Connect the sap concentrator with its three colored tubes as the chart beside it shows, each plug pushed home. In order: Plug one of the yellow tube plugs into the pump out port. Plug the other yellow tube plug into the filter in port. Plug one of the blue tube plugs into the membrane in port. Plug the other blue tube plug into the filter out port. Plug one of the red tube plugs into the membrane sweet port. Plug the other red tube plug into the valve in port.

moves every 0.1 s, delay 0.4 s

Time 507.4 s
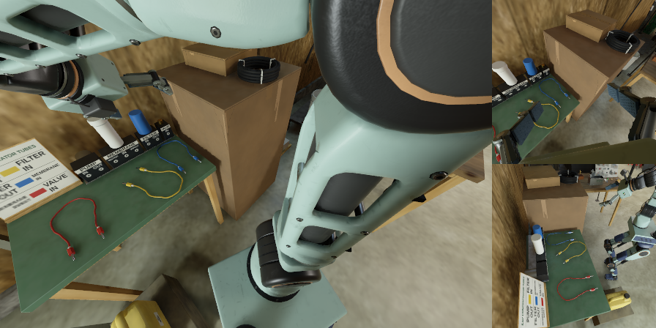C550 R435555348504563577593469521138e517500271 E475549

hold
B504501505
B514502517
B527504533
B539507548
B548509559
B554510567
B556511570
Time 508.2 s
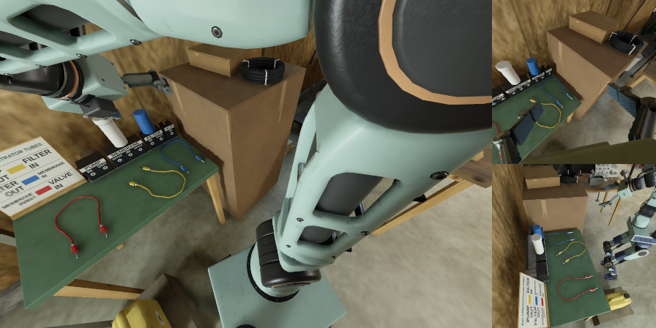C550 R435554348504563577593469521138e518500271 E475549

B553510566
B547509559
B538507548
B527505535
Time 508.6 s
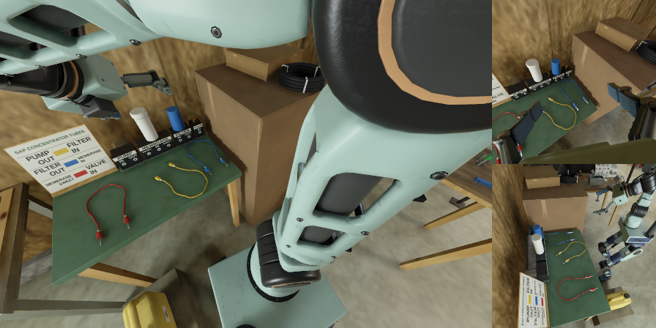C550 R435555348504563577593469521138e519500269 E475549

B514502517
hold
hold
hold
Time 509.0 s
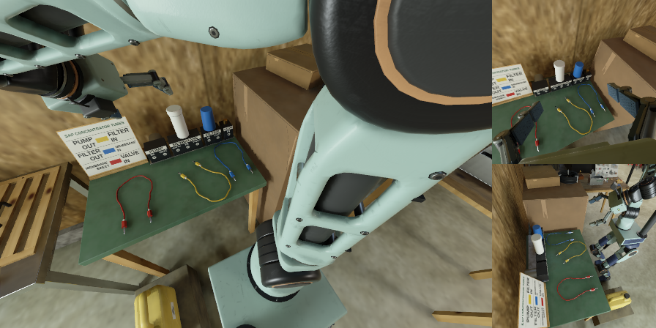C550 R435555348504563577593468521138e518500270 E475549

hold
hold
hold
hold
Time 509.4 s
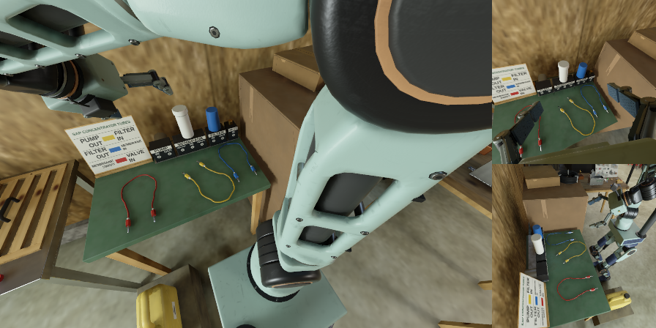C550 R435555348504563577593468521138e517500272 E475549

R501501500
R502503501499502501500
R504505503498504502500
R506508505497505503500
R509511506496506505500
R511513506495508506500
R512516507495510506500
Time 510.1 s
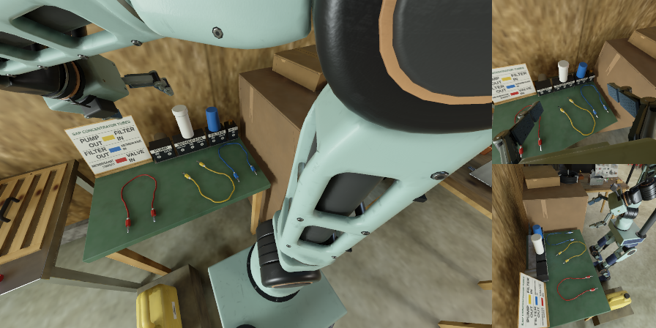C550 R436555349505564577593469520138e517500272 E475549

R513518508494512507500
R516519508493514509500
R518521508492516510500e498500498
R519522508492517510500e497500498
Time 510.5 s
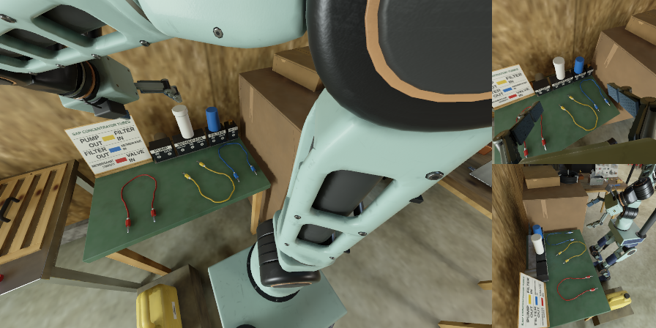C550 R439560351507568573596477512138e517500272 E475549

R520524509492519511500e497500500
R520525508492521513500e498500501
R520523507492522513500e498500502
R521523507492524514500e498500502
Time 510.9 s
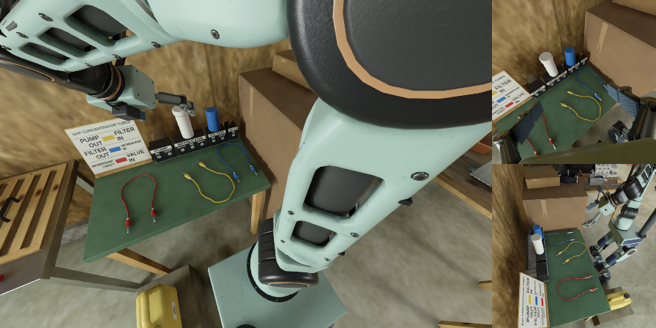C550 R446568354512576564599490494138e516500272 E475549

R521523508493525514500
R521523507493526514500
R520521507493527514500
R520520508493528515500
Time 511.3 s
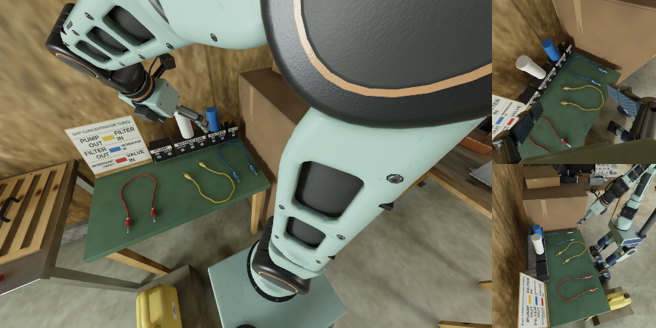C550 R455579358515585550593505463138e515500272 E475549

R520519508494528515500
R519517508495529515500
R518515508495529514500
R518514509495528514500
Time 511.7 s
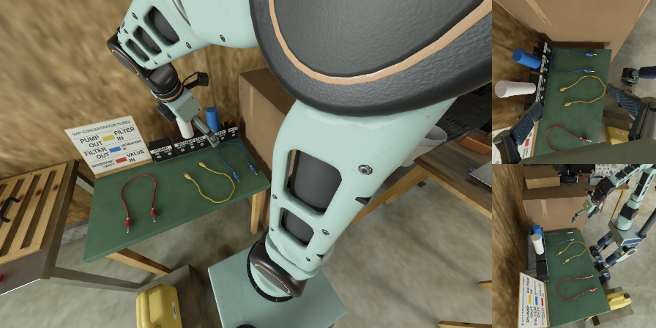C550 R464588361512593536569518430138e514500274 E475549

R518512510496528513500
R518510510496528513500
R517509510496527512500
R517508510497525511500
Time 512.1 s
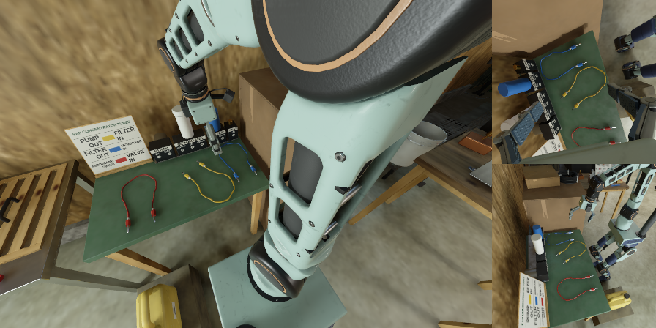C550 R473596364504597524527522406138e514500276 E475549

R515507509498523511500e506500504
R515505510498523510500e507500504
R517505511498525511500
R520505513497527512500
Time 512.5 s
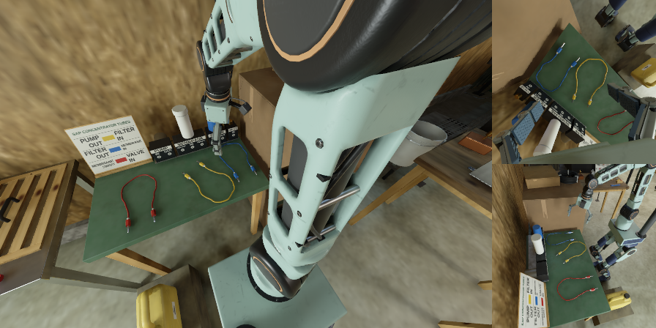C550 R481601369493598519482518403138e514500278 E475549

R520504512498525511500
R514503508499516507500
R508501505499511504500
R507501504499509503500
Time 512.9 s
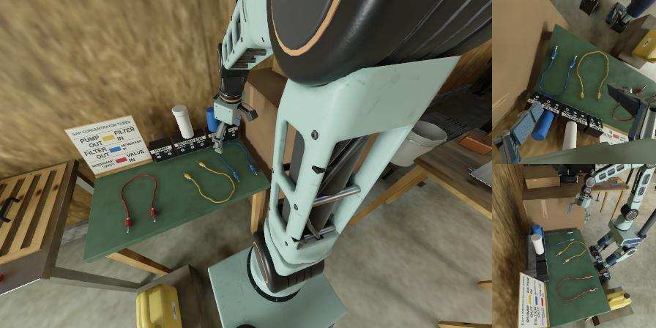C550 R486603372487597519455511411138e516501279 E475549

R505501503500506503500
R503501501
R502500501500501500500
hold
